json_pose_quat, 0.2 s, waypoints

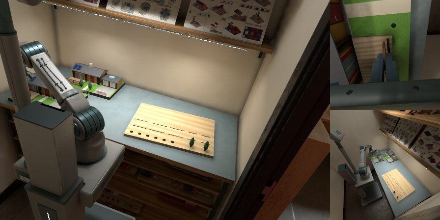R 350 609 69, 11 3 -99, -99 -2 -11, 3. Base. Camera -570 -437 854, 82 17 -55, 29 -94 15
{"arm": {"position": [0.350, 0.609, 0.069], "rotation": [0.048, -0.712, 0.700, -0.028], "gripper": 0.003}, "base": [0.000, 0.000, 0.000]}

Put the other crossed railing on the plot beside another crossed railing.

{"arm": {"position": [0.351, 0.610, 0.063], "rotation": [0.049, -0.712, 0.700, -0.027], "gripper": 0.000}}
